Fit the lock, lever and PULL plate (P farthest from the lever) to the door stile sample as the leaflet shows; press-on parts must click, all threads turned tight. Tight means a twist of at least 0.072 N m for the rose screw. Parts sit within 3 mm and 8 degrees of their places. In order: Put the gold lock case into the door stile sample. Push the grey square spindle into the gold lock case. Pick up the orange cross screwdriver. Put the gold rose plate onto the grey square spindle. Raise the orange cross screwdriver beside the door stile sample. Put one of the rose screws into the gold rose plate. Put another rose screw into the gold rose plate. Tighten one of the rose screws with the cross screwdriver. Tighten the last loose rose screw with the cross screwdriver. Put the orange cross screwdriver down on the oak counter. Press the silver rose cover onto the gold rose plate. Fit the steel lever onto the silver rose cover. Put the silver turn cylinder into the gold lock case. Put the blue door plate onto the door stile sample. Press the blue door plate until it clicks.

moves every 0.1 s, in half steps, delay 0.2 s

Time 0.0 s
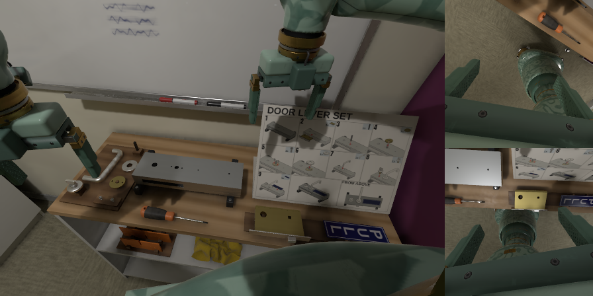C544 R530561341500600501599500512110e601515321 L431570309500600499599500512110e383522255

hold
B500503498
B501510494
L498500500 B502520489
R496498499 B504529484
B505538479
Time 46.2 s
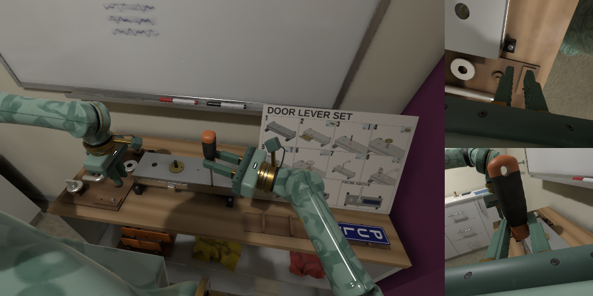C544 R492590341409500541541498591026e563609251 L425623346501600501483501401017e356553339

L475556484
L490538492
L497518497
hold
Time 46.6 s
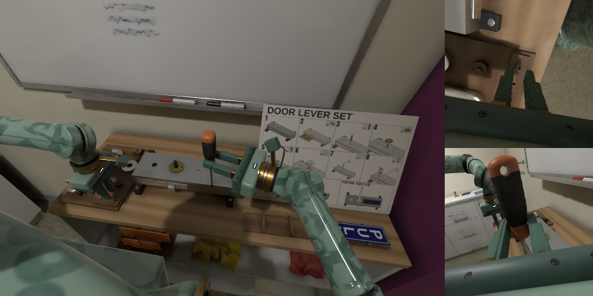C544 R492590341409500541541498591026e563609251 L416634341501600499483500401017e347560333

hold
L500510500
L500520500
L500524498
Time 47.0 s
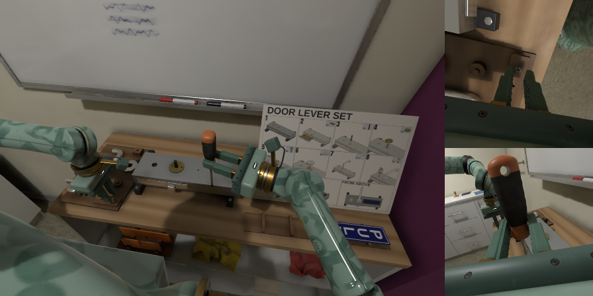C544 R492590341409500541541498591026e563609251 L416635341501600499483500401017e347561333

L500520500
hold
hold
L500500498
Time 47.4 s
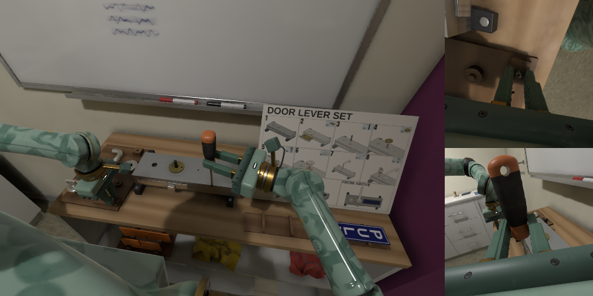C544 R492590341409500541541498591026e563609251 L416640341501600499483499401017e347564333

L500500498500500500483
hold
hold
hold
hold
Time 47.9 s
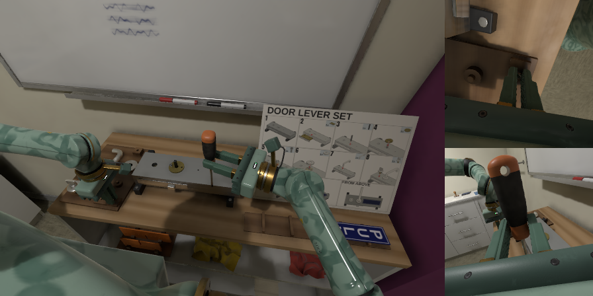C544 R492590341409500541541498591026e563609251 L416640341501600499483499401008e347564333

hold
L502478500
L505452503
L519428508
L536420512
L560426515
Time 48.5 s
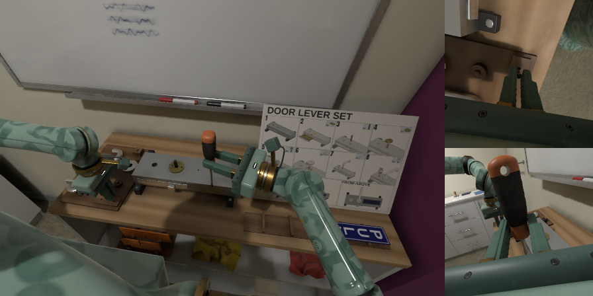C544 R492590341409500541541498591026e563609251 L417634341501600499483500401008e347561333

L580446517
L594470518
L601488517
L603496516502498498500
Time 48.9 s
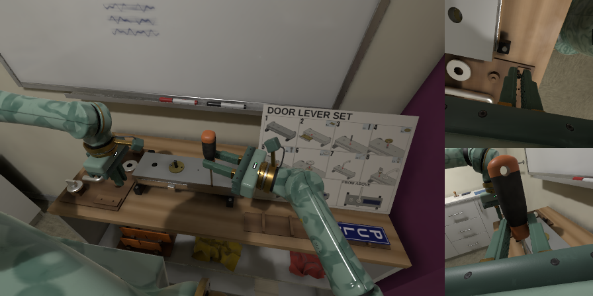C544 R492590341409500541541498591026e563609251 L431620345500600499483499401008e358552339

L605498516502498498500
L604498518
L602500522500498498500
L583504540
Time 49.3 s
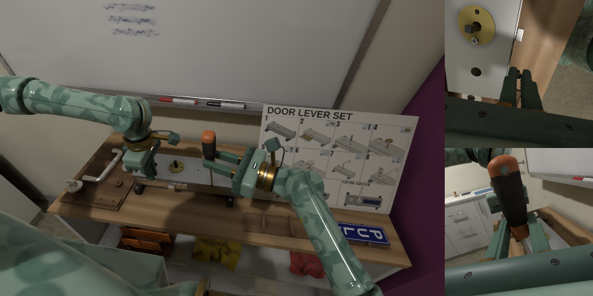C544 R492590341409500541541498591026e563609251 L456619348500600499484499401008e385551346

L559508558
L530510560
L508508547
L498506528
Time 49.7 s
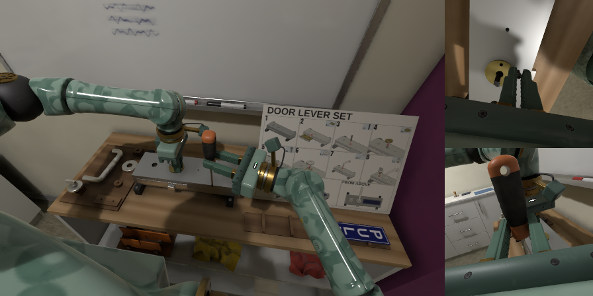C544 R492590341409500541541498591026e563609251 L470620358500600499485499401008e399554345

hold
hold
hold
L498500500500500502500
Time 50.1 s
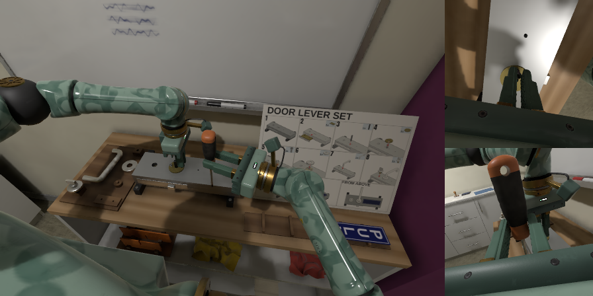C544 R492590341409500541541498591026e563609251 L470621362501600500485500401008e400555345

L498502502496500501500
L498502502494500501500
L496502501494498501500
L496504499496500501500
L498508500498500502500
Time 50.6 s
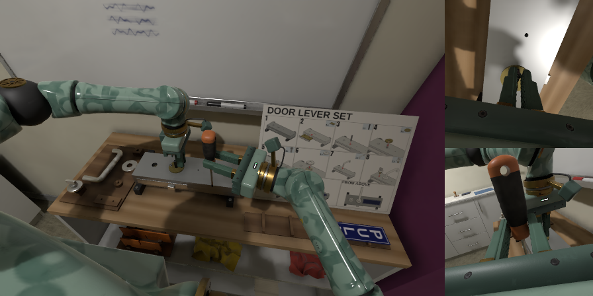C544 R492590341409500541541498591026e563609251 L469622362500600497485496401008e401556345

L500510500
L500510500
L500510498
L500510498
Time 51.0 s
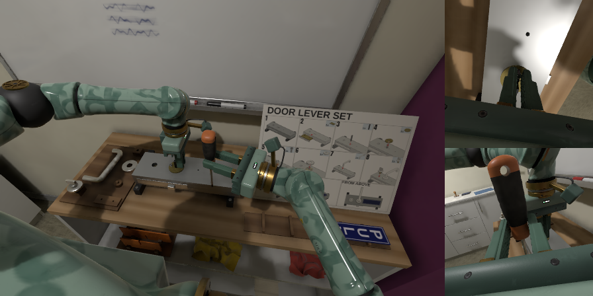C544 R492590341409500541541498591026e563609251 L469623362499600495485495401008e401557345

hold
hold
hold
hold
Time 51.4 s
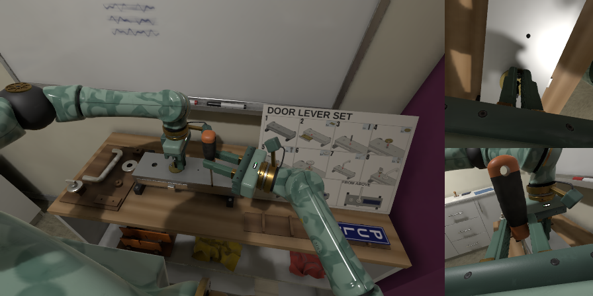C544 R492590341409500541541498591026e563609251 L469625362499600495485495401008e401558345

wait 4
L498498500500500500510
L498498500500500500509
hold
hold
L500488498
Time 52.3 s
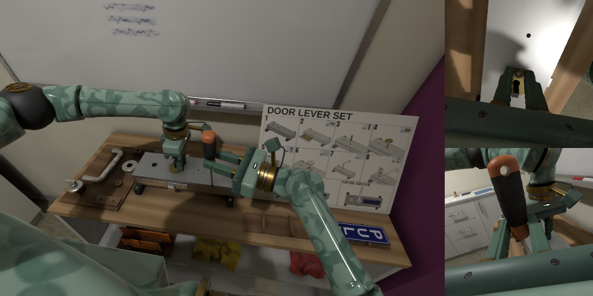C544 R492590341409500541541498591026e563609251 L469625362499600495485495401017e401558345

L500466498
L503438497500504500506
L508414491500508500500
L513404486502512500507
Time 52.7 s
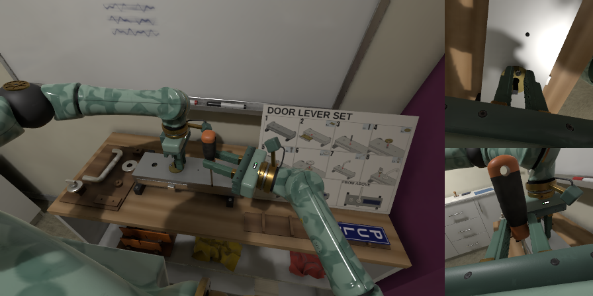C544 R492590341409500541541498591026e563609251 L469622362499600495485495401017e401556345

L518396483502514498500
L518394481502516498508
L518396481502516500500
L521396480502516500505
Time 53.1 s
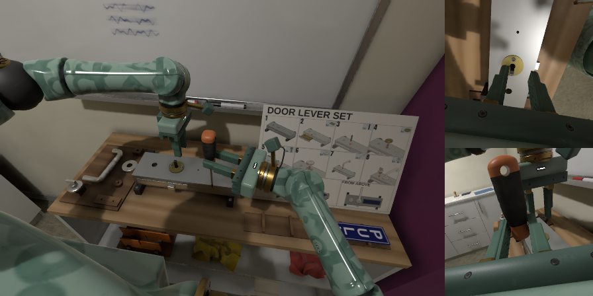C544 R492590341409500541541498591026e562609251 L472600360499600497476497403038e402541344

L523398478502516500500
L531406472502514498505
L546420459502514498500
L558444447500510500500
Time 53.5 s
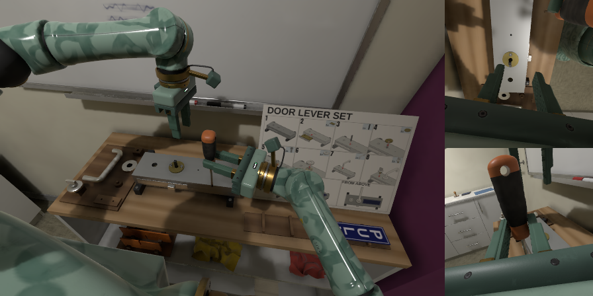C544 R492590341409500541541498591026e562609251 L476581356499600498466498406043e406531341

L570470439
L563492444
L550500456
L530500474500500498503
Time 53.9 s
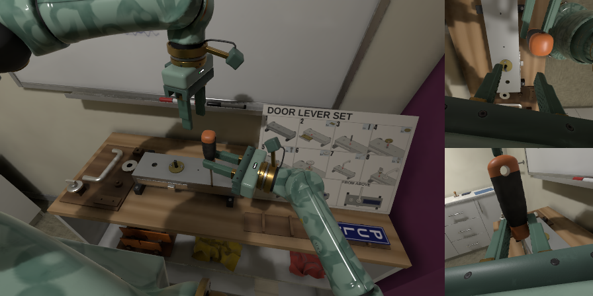C544 R492590341409500541541498591026e562609251 L487568346499600499459499409048e417523335

L513500488
hold
hold
hold
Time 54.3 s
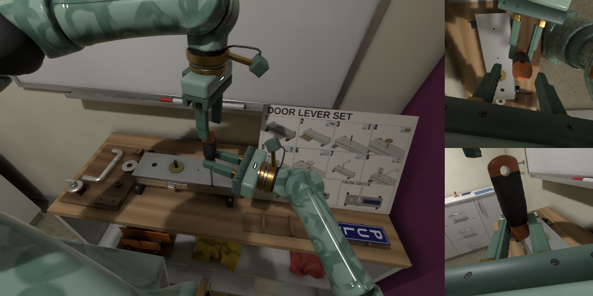C544 R492590341409500541541498591026e563609251 L495568339500600499459499409051e424522332

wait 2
L497516495504500499496
L494536491506498499494
L495550493506498499500
L498556498
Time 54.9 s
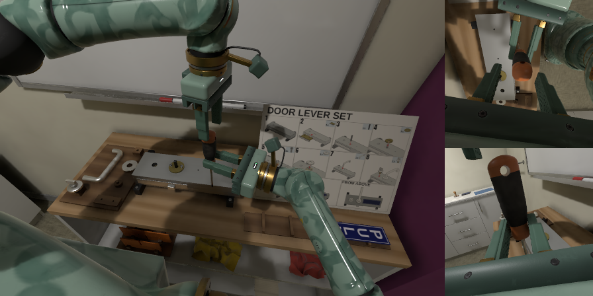C544 R492590341409500541541498591026e563609251 L494571339500600501459501409045e422524333

L498554500
L498542500
L498522498
L500508498
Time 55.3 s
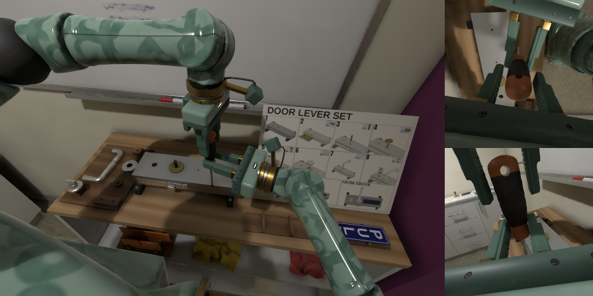C544 R492590341409500541541498591026e563609251 L494581338500600503460503408045e421528335

L500500500
hold
L498498500500500500460
L498498498500500500460
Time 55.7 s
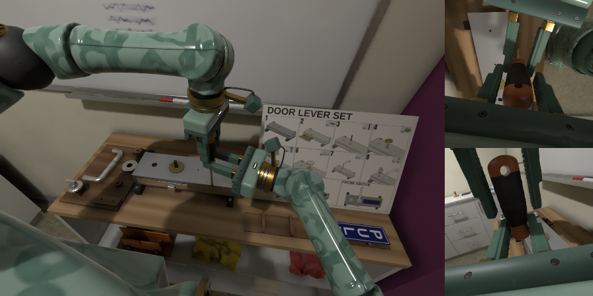C544 R492590341409500541541498591026e563609251 L494584338500600503460503408045e421530336

L500498498500500500461
hold
hold
hold
R498500500500500500517 L498498498498500502500
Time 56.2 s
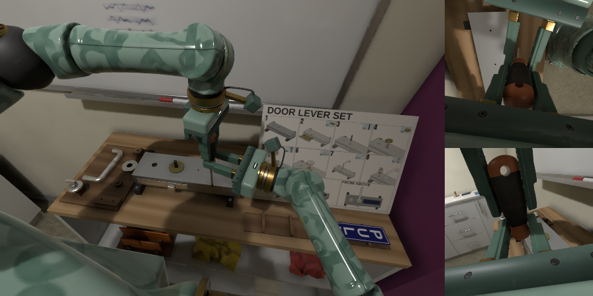C544 R492590341409500541541498591026e563609251 L494584338500600503460503408033e421530336

L494498499495500503500
L476498509498496502500
L459498520500484500500
L456498525500450500500
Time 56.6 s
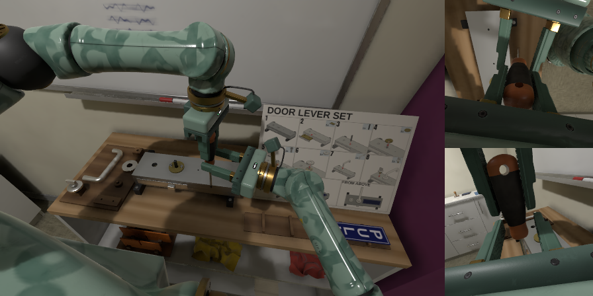C544 R492590341409499541541498591043e562609251 L492584339499600501461501408033e420530336

L466500525500416500500
L474500525500396500500
L474500525500390500500
L474498527500388498500
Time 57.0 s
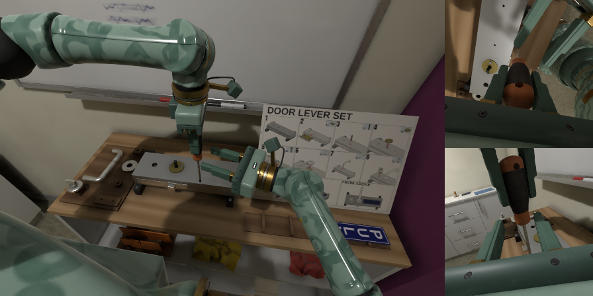C544 R492590341409500541541498591043e562609251 L484584345499600501514501401033e413525337

L474498527500388498500e487456483
R500498498 L476498528500386500500e493464484
L476498526500388500500e487484495
L474500525500388500500e481498504
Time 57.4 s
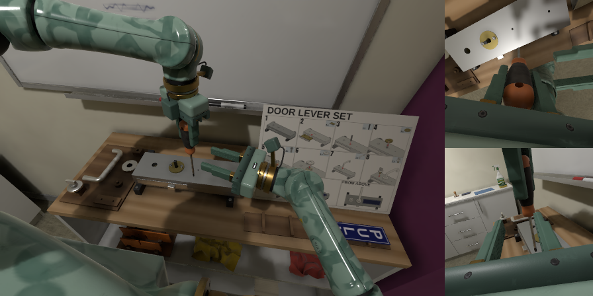C544 R492590341409500541541498591043e562609251 L480585350499600500577501436033e411518335

L474500527500386500500e480502506
L474500527502384500500e478506508
L476500526502386500500e476510509
L477500524500392498500
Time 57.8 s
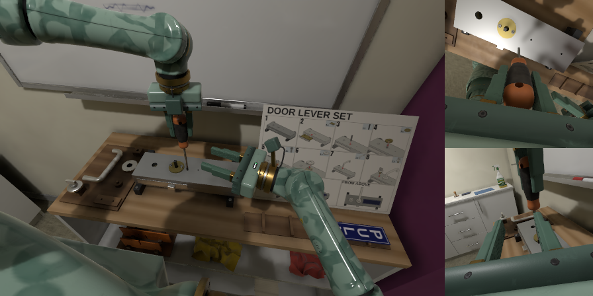C544 R492590341409500541541498591043e562609251 L474585357499600499597501523033e407517335

L479500524500402498500
L484498517502422500500
L490500510502448500500
L493500505500474500500
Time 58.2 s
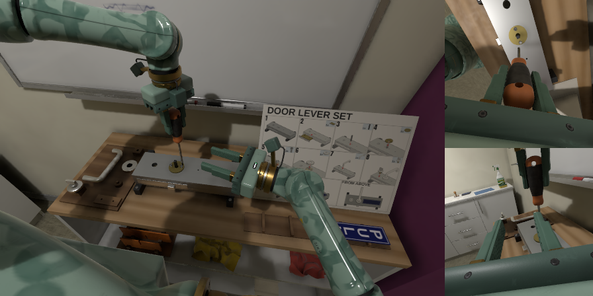C544 R492590341409500541541498591043e562609251 L470585362500600499558501581033e404515335

hold
hold
L500498498500500500500
L500500500
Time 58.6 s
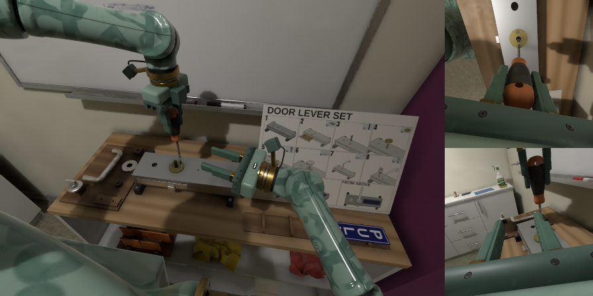C544 R492590341409500541541498591043e562609251 L469585362500600499548501587033e404514334

L496504499
L494508501500508500500
L496506501502548500500
L500502502500594500500
L500500500500618500500
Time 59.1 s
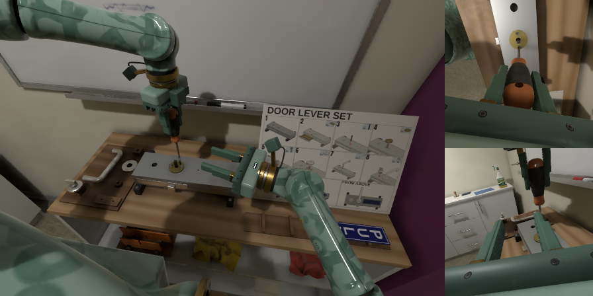C544 R492590341409500541541498591043e562609251 L468587363500600499554501584033e404514335

L500498500500622500500
L502498500500620500500
L502498500500620500500
L502500500500622500500
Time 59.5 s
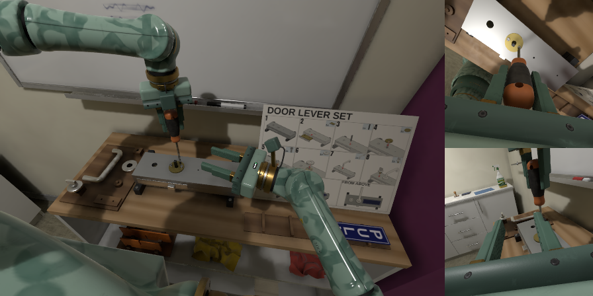C544 R492590341409500541541498591043e562609251 L468587363500600500599500516033e401523339

L502500498500620500500
L502500498500622500500
L501500496500622500500
L501500496500622500500
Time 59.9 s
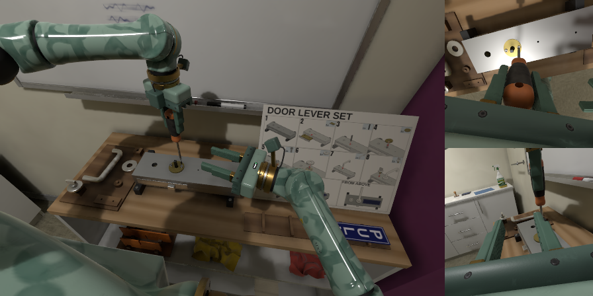C544 R492590341409500541541498591043e562609251 L469587363500600499574500433033e400532343

L501500496500622500500
L501500496500622500500
L501500496500622500500
L501498496500620500500
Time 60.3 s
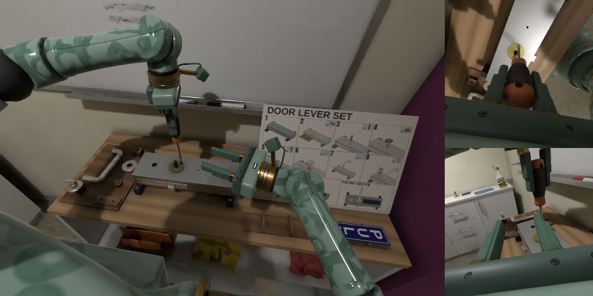C544 R492590341409500541541498591043e562609251 L469587363500600499482499402033e400543345

L499498496500622500500
L499500496500622500500e510546500
L499500496500622498500e508536500
L498500498500620498500e502514500
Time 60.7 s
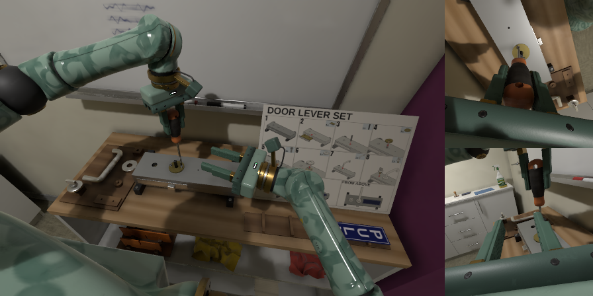C544 R492590341409500541541498591043e562609251 L469587362500600499418499443033e402549345

L497498497500622500500e498502500
L496500499500624500500e500502500
L498496500500616500500
L498488500500574498500
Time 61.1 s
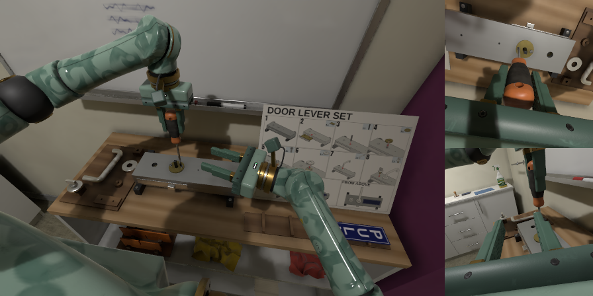C544 R492590341409500541541498591043e563609251 L469587362499600499404500528033e402554345

L498482498500520498500
L500486498500456500500
L502494498500408502500e494466501
L502496500500384500500
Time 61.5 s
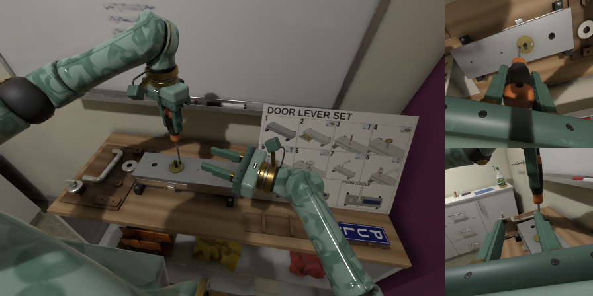C544 R492590341409500541541498591043e562609251 L468585362500600499422501562033e403554345

L502498500500382500500
L502498500500384500500
L502496500500382500500
L500496500500382500500
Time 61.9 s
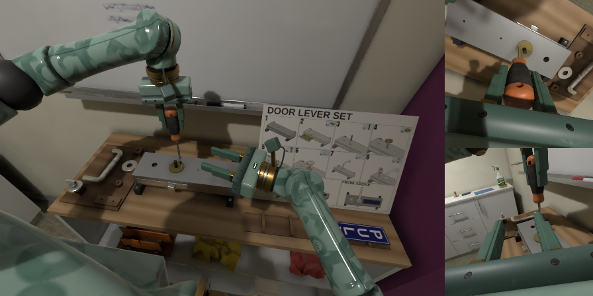C544 R492590341409500541541498591043e563609251 L469585362500600499401500484033e401546345

L500498502500382502500
L500498502500382502500
L500498500500384500500
L500498500500384500500
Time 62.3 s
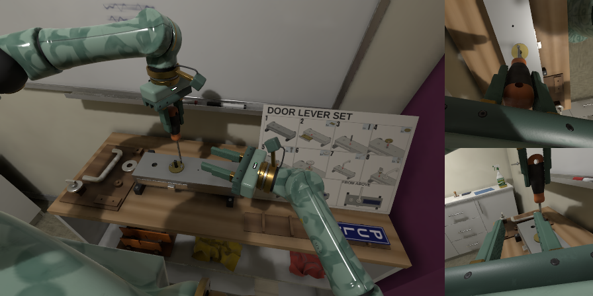C544 R492590341409500541541498591043e563609251 L469585362500600499449499414033e400537344

L498498502500382500500
L498496502500382500500
L498496502500382500500
L498498500500384500500
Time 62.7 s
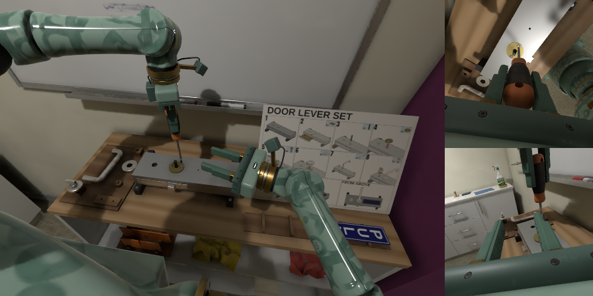C544 R492590341409500541541498591043e563609251 L469585363500600499532499405033e400528341

L498498500500382500500
L496498499500384500500e505472487
L496498499500382500500e501490496
L497498497500382500500e498498500
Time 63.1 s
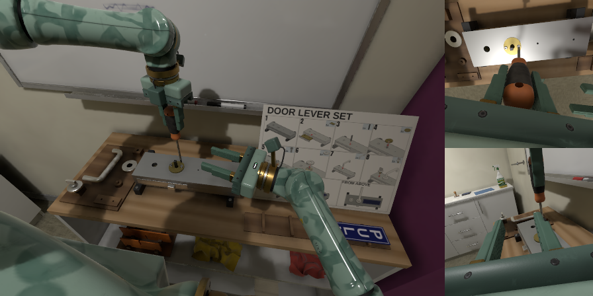C544 R492590341409500541541498591043e563609251 L469584363500600499593500463033e402520338

L498498498500382500500e500496498
L499498496500384500500
L499500496500390500500
L499508496500428500500
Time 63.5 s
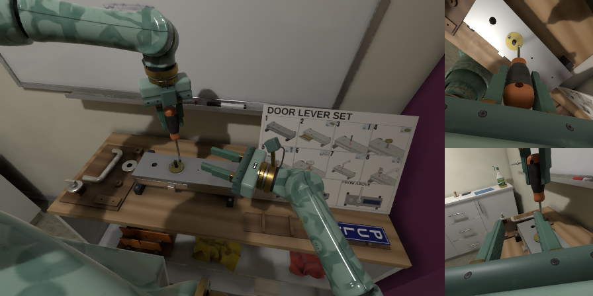C544 R492590341409500541541498591043e562609251 L468584363500600499589500546033e402518337

L500514500500482500500
L500512502500546500500
L500504500500596500500
L500500500500618500500
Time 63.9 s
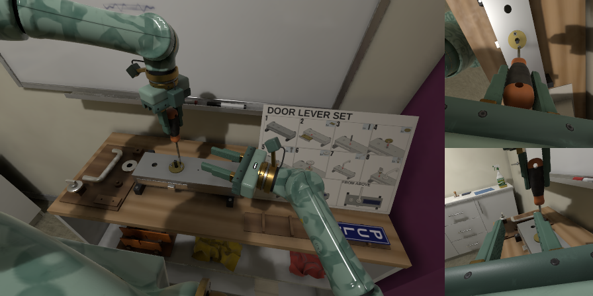C544 R492590341409500541541498591043e562609251 L468587363500600499566501575033e404514335

L502500500500622500500
L502500500500622500500
L502498500500622500500
L502498498500622500500
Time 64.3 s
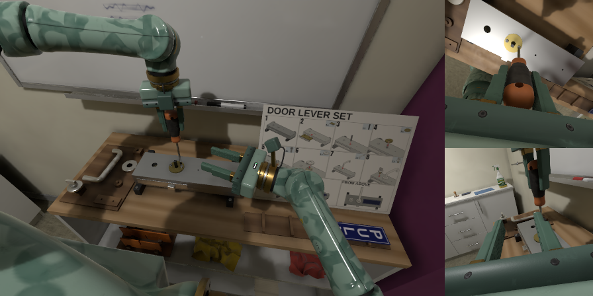C544 R492590341409500541541498591043e563609251 L468587363500600499600500500033e401523339

L500500498500624500500
L500500498500624500500
L501500496500622500500
L501500496500620500500
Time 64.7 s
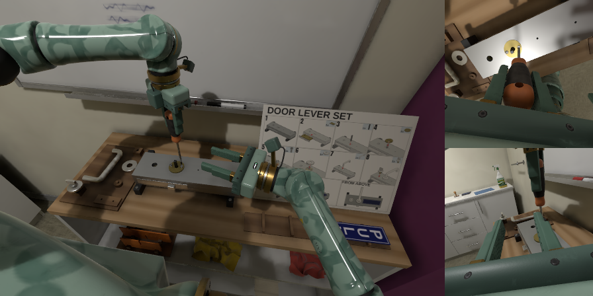C544 R492590341409500541541498591043e563609251 L469587363500600499552499415033e400535343

L503500497500622500500
L501500496500622500500
L501500496500622500500
L499498496500622498500
